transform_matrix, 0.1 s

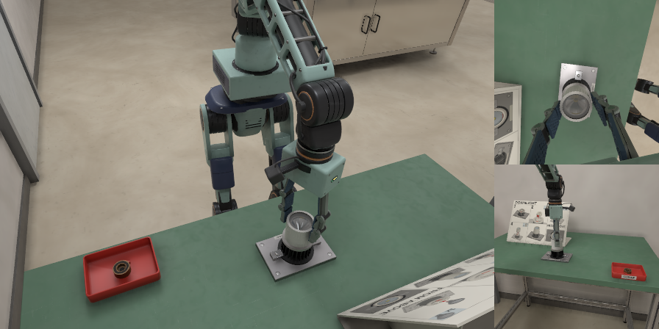R 612 -107 961, 0 0 -100, -90 -44 0, 62. Base. Camera 1011 -373 1506, -72 26 -65, 32 95 3
matrix: 0.445 -0.896 0.004 0.612 -0.896 -0.445 -0.003 -0.107 0.005 -0.003 -1.000 0.961; gripper: 0.062
base: 0.000 0.000 0.000

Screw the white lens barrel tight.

matrix: 0.366 -0.931 0.005 0.612 -0.931 -0.366 -0.003 -0.108 0.005 -0.004 -1.000 0.961; gripper: 0.044
